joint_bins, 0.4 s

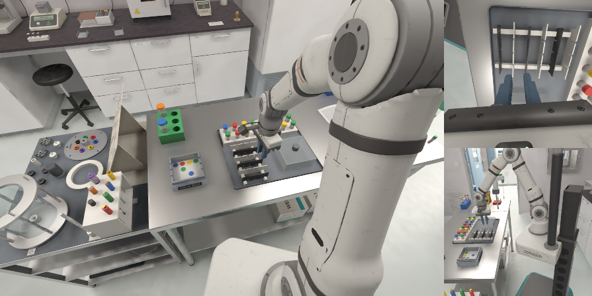R joints -17 20 122 0 38 73, 469 126 116, 0 0 -100, 83 56 0, 18. Torso joints 554. Base. Head 13 51. Camera -2 167 700, 61 14 -78, 23 -97 0

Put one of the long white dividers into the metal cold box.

110 149 104 126 132 166 43 128 128 128 128 128 128
